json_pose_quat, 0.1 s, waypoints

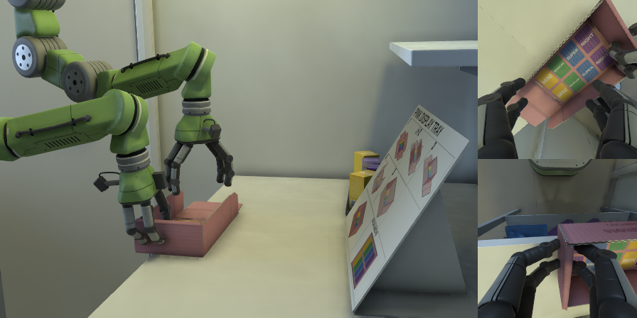R 470 -102 33, 12 12 -98, -1 99 12, 2, tips 18 0 142, 18 18 144, -18 18 144, -18 -1 143. L 520 55 107, 0 0 -100, -73 -68 0, 105, tips 18 63 147, 18 -58 147, -18 -59 147, -18 57 147. Base. Camera 868 -1043 405, -23 95 -21, 97 23 -2
{"right": {"position": [0.470, -0.102, 0.033], "rotation": [0.063, 0.000, 0.996, 0.060], "gripper": 0.002, "thumb": [0.018, 0.000, 0.142], "index": [0.018, 0.018, 0.144], "middle": [-0.018, 0.018, 0.144], "ring": [-0.018, -0.001, 0.143]}, "left": {"position": [0.520, 0.055, 0.107], "rotation": [0.000, -0.916, 0.401, -0.001], "gripper": 0.105, "thumb": [0.018, 0.063, 0.147], "index": [0.018, -0.058, 0.147], "middle": [-0.018, -0.059, 0.147], "ring": [-0.018, 0.057, 0.147]}, "base": [0.000, 0.000, 0.000]}

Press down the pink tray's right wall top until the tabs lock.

{"right": {"position": [0.469, -0.101, 0.031], "rotation": [0.060, 0.000, 0.996, 0.068], "gripper": 0.000, "thumb": [0.018, 0.020, 0.129], "index": [0.018, -0.014, 0.126], "middle": [-0.018, -0.017, 0.124], "ring": [-0.018, 0.030, 0.122]}, "left": {"position": [0.527, 0.052, 0.109], "rotation": [0.000, -0.954, 0.299, 0.000], "gripper": 0.097, "thumb": [0.018, 0.058, 0.148], "index": [0.018, -0.049, 0.147], "middle": [-0.018, -0.050, 0.148], "ring": [-0.018, 0.049, 0.147]}}
